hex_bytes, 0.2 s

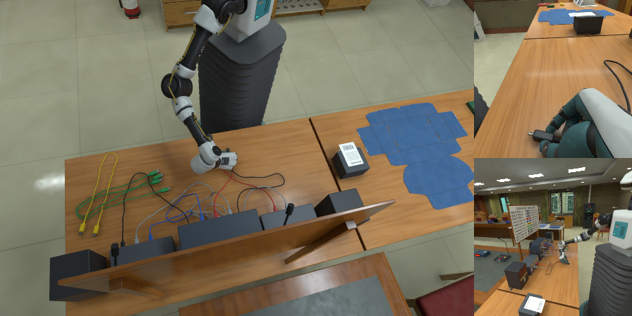R 62 1217 635, 4 79 61, 100 0 -7, 3, tips 16 32 125, 16 56 126, 7 43 73, -10 40 65, -21 39 59. Base. Camera 1231, 7 89 45, 100 -8 0

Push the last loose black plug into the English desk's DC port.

800800800800800800FFF7F47EC8077F58178118008017F280080080080D8007F3800800800
